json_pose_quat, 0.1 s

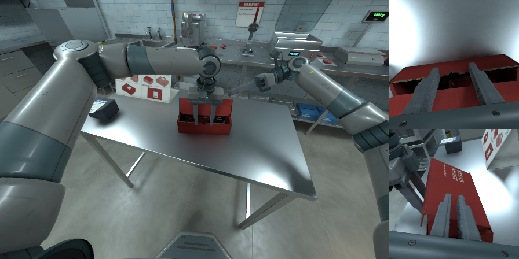R 691 -118 187, -1 91 -42, 93 -15 -34, 12. L 585 -3 91, 6 0 -100, -1 100 0, 56. Base. Head 4 45. Camera 136 5 488, 71 5 -71, 8 -100 0
{"right": {"position": [0.691, -0.118, 0.187], "rotation": [0.447, -0.699, -0.473, -0.297], "gripper": 0.012}, "left": {"position": [0.585, -0.003, 0.091], "rotation": [0.029, -0.004, 1.000, 0.000], "gripper": 0.056}, "base": [0.000, 0.000, 0.000], "head": [0.075, 0.781]}

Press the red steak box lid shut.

{"right": {"position": [0.681, -0.098, 0.171], "rotation": [0.429, -0.709, -0.478, -0.292]}, "left": {"position": [0.585, -0.003, 0.086], "rotation": [0.025, -0.004, 1.000, 0.000]}}
